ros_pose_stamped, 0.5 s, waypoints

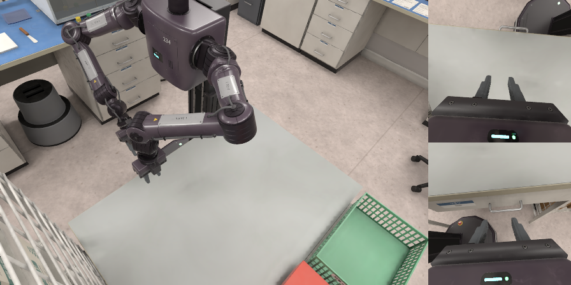R 330 26 790, 3 65 -76, 100 -4 0, 52. L 411 240 912, 0 0 -100, -100 4 0, 38. Base. Camera 667 729 1816, -47 -39 -79, -70 71 7
right_pose: {position: {x: 0.3297, y: 0.0261, z: 0.7902}, orientation: {x: -0.676, y: -0.651, z: -0.249, w: 0.239}}
right_gripper: {position: 0.0523}
left_pose: {position: {x: 0.4105, y: 0.2397, z: 0.9121}, orientation: {x: -0.693, y: 0.721, z: 0.000, w: 0.000}}
left_gripper: {position: 0.0377}
base: {forward: 0.0000, left: 0.0000, turn_left: 0.000}

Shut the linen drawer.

right_pose: {position: {x: 0.3331, y: -0.0248, z: 0.8537}, orientation: {x: -0.687, y: -0.659, z: -0.222, w: 0.213}}
right_gripper: {position: 0.0583}
left_pose: {position: {x: 0.4105, y: 0.2396, z: 0.9122}, orientation: {x: -0.693, y: 0.721, z: 0.001, w: 0.001}}
base: {forward: 0.0000, left: 0.0001, turn_left: 0.000}
